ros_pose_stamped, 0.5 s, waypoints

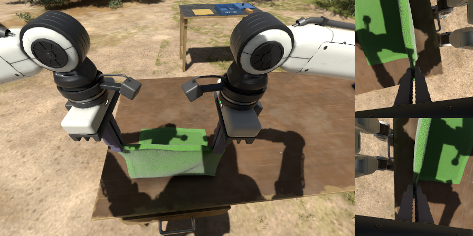R 349 -106 1024, 0 0 -100, 100 -1 0, 6. L 353 156 1024, -1 0 -100, -100 1 1, 6. Base. Head 0 49. Camera 148 0 1366, 66 0 -75, 0 -100 0
right_pose: {position: {x: 0.3486, y: -0.1055, z: 1.0239}, orientation: {x: 0.710, y: 0.705, z: -0.002, w: 0.000}}
right_gripper: {position: 0.0059}
left_pose: {position: {x: 0.3529, y: 0.1560, z: 1.0238}, orientation: {x: 0.703, y: -0.711, z: -0.002, w: 0.003}}
left_gripper: {position: 0.0060}
base: {forward: 0.0000, left: 0.0000, turn_left: 0.000}
head: {pan: 0.002, tilt: 0.850}

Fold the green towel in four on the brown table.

right_pose: {position: {x: 0.4085, y: -0.1067, z: 1.0040}, orientation: {x: 0.700, y: 0.714, z: -0.005, w: -0.001}}
right_gripper: {position: 0.0034}
left_pose: {position: {x: 0.4131, y: 0.1552, z: 1.0051}, orientation: {x: 0.716, y: -0.698, z: -0.003, w: 0.005}}
left_gripper: {position: 0.0073}
base: {forward: -0.0001, left: 0.0000, turn_left: 0.000}
head: {pan: 0.011, tilt: 0.844}
